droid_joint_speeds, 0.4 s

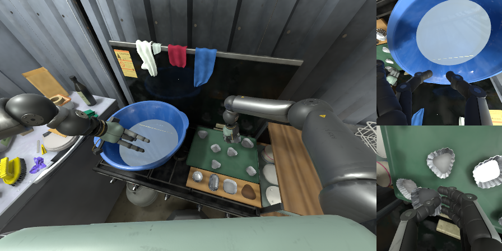R joints 80 29 -110 70 -74 -12 47, 587 -303 779, 2 -27 -96, 6 96 -27, 0, tips 0 -6 142, 23 6 145, 0 10 146, -23 7 145. L joints 106 77 -106 135 -59 -10 21, 475 253 1005, 41 -28 -87, 57 82 1, 27, tips 0 23 145, 23 -102 129, 0 -21 146, -23 -103 129. Torso joints 755. Base. Head -2 50. Camera 132 -2 1477, 64 -2 -77, -3 -100 0

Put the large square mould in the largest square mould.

[0.10, 0.63, -0.27, 1.31, 0.50, -0.69, -1.13, 1.00, 0.000, 0.000, 0.000, 0.000, 0.000, 0.000, 0.000, -0.003, 0.002, 0.000, 0.000, 0.000, 0.00, 0.00, 0.00, 0.00, 0.00, 0.00, 0.00, 0.79, 0.000, 0.000, 0.000, 0.000, 0.000, 0.000, 0.000, 0.000, 0.000, 0.000, 0.000, 0.000, 0.000, 0.000, 0.000, 0.000, 0.00, 0.00]
